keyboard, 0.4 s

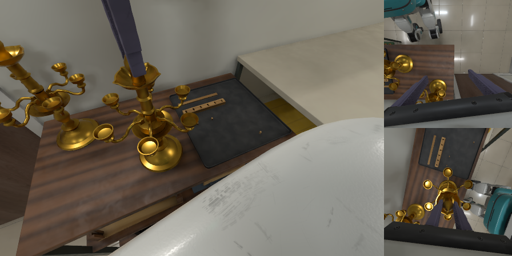R -107 147 269, 0 100 0, 53 0 -85, 33. L -422 153 109, 0 100 0, -85 0 -53, 128. Base. Head -32 52. Camera 476, 0 78 62, 100 0 0

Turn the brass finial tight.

R> e7 z13
